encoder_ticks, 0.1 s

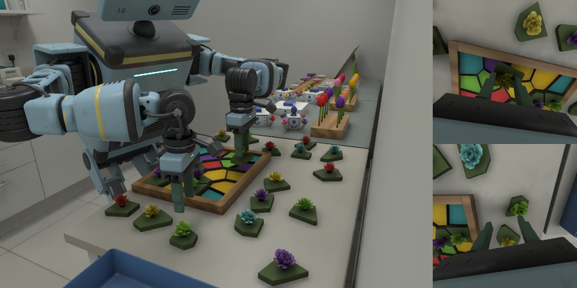R joints 115 42 -87 93 86 -90 22, 553 -233 80, -1 0 -100, 48 -88 0, 54. L joints 110 23 -82 103 -98 97 94, 474 65 84, -1 1 -100, 27 -96 -1, 38. Torso joints 363. Base. Camera 1029 -610 432, -66 67 -35, 72 69 -4
3358,2526,1056,3109,3032,1023,2303,54,3302,2315,1119,3220,936,3148,3122,38,363,0,0,2048

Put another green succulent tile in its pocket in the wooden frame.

3362,2529,1045,3053,3034,1034,2073,54,3295,2252,1115,3163,918,3142,3252,36,364,0,0,2048
